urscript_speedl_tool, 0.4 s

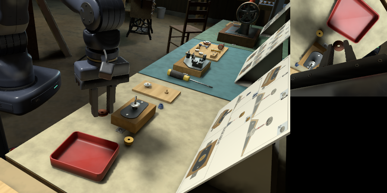R -73 314 484, 1 100 0, -86 1 -51, 27. Camera 424, 5 49 87, 100 -9 0

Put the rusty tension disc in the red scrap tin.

speedl(in_tool([0.065, 0.113, 0.068, 0.01, 0.00, 0.24]), a=5)
rq_move(255)
